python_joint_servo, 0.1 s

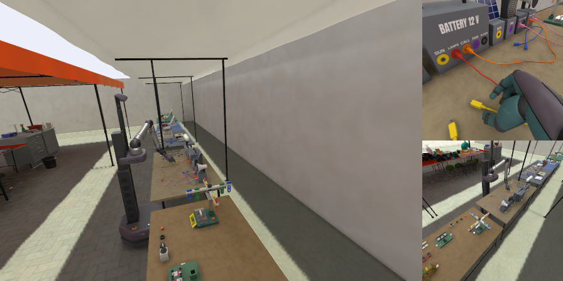R joints -57 60 -17 120 76 -34 50, 463 152 43, 51 22 -83, 40 -91 0, 14, tips 15 26 124, 15 68 126, 6 43 74, -10 40 66, -21 39 59. Torso joints 752. Base. Camera 327 -2023 882, 28 92 -27, 95 -30 -5
arm.servo_j([-0.994, 1.039, -0.301, 2.087, 1.333, -0.587, 0.878])
arm.gripper.move(0.014)
arm.move_thumb(0.015, 0.026, 0.124)
arm.move_index(0.015, 0.068, 0.126)
arm.move_middle(0.006, 0.043, 0.074)
arm.move_ring(-0.010, 0.040, 0.066)
arm.move_little(-0.021, 0.039, 0.059)
torso.move(0.752)
base.move(0.000, 0.000, 0.000)

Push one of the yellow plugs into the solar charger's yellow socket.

arm.servo_j([-0.962, 1.087, -0.304, 2.003, 1.375, -0.566, 0.824])
arm.gripper.move(0.015)
arm.move_little(-0.021, 0.039, 0.060)
